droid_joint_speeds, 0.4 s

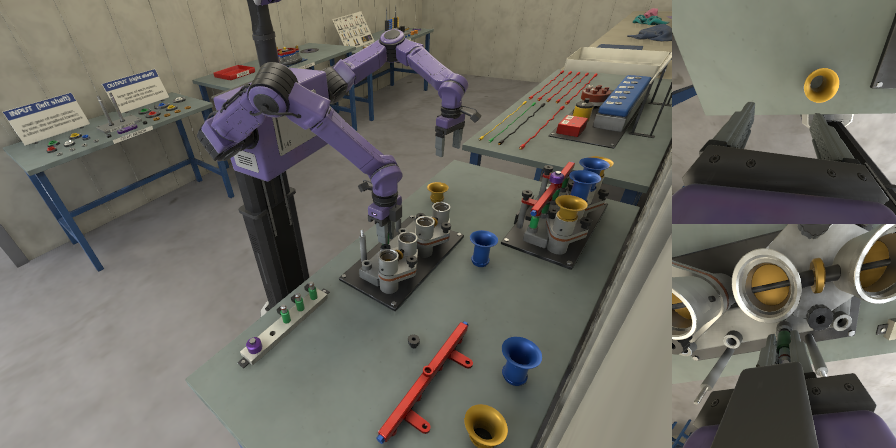R joints 128 1 28 97 -24 -48 63, 491 -80 98, 0 0 -100, -8 -100 0, 20. L joints 140 67 30 107 78 88 -13, 468 380 169, 0 0 -100, -27 -96 0, 78. Torso joints 812. Base. Camera 953 -807 781, -54 60 -59, 79 61 -10

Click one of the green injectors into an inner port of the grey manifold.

[-0.05, -0.03, -0.03, -0.02, -0.03, 0.06, -0.01, 1.00, 0.00, 0.00, 0.00, 0.00, 0.00, 0.00, 0.00, 0.17, 0.000, 0.000, 0.000, 0.000]
